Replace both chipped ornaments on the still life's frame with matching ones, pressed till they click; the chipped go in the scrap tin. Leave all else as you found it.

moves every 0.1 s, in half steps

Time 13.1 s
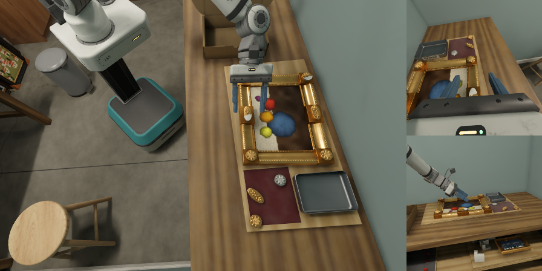C567 R531627324499563422400500502067e458541399

R506500536500496500500 B505471496
R504500530500496500500 B506470496
R506500536502496501500 B507470493
R504500535502496501500 B508469494
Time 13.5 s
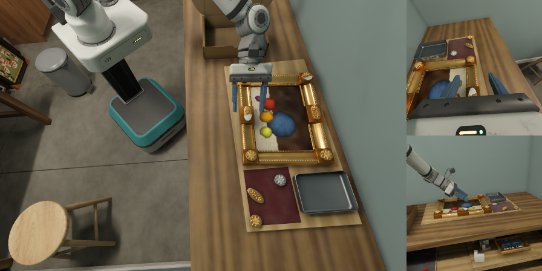C567 R529627323498563422400500503067e459539398

R508500539500494500500 B508469496
R512500550500492500500 B509469497
R514500555500492500500 B510468497
R512502554500494500500 B510468496
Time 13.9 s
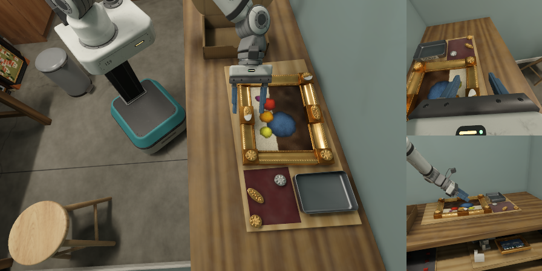C567 R530627323498563422400500502067e460536396

R510498555500494500500 B510467495
R510500555500492500500 B510467494
R510502555500492500500 B511466492
R509500557500494500500 B512466491
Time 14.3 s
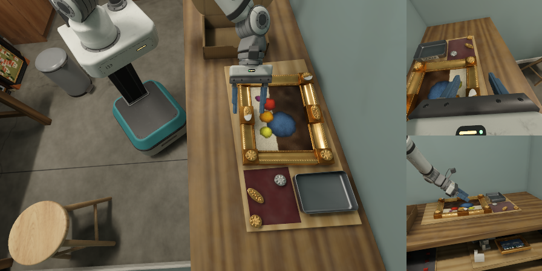C567 R530627323498563422400500502067e462533394

R510500560500494500500 B512466490
R511500562502492501500 B512465489
R512500565502492501500 B512464488
R511500567500492500500 B513464487
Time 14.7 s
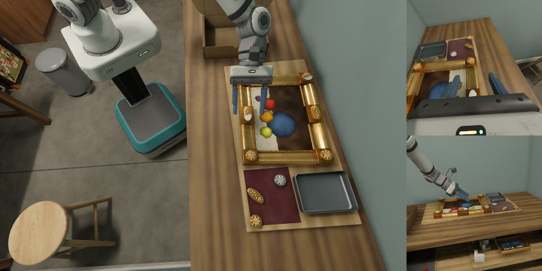C567 R530627322498563423400500503067e464531391

R511500567500492500500 B513463486
R512502569500492500500 B513463485
R513500572500492500500 B513463485
R515500573500490500500 B513462485
